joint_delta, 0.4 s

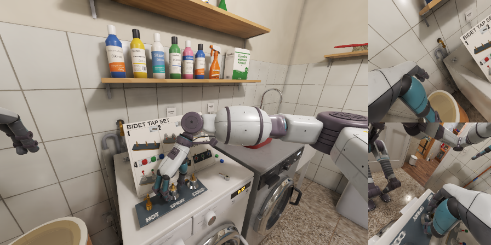R joints 135 59 -97 116 126 -67 -59, 589 -150 59, 0 1 -100, -31 95 1, 34, tips 21 31 153, 30 85 155, 6 85 155. L joints 133 60 -65 125 -102 97 -119, 642 222 262, 0 0 -100, -100 0 0, 119, tips 22 14 152, 30 -130 154, 6 -130 154. Torso joints 291. Base. Head -25 18. Camera 259 -40 434, 86 -40 -31, -42 -91 0

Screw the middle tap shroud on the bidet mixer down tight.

R478374519400559214102499t500500500i500500500m500500500 L500501501501501500500500 B500500500
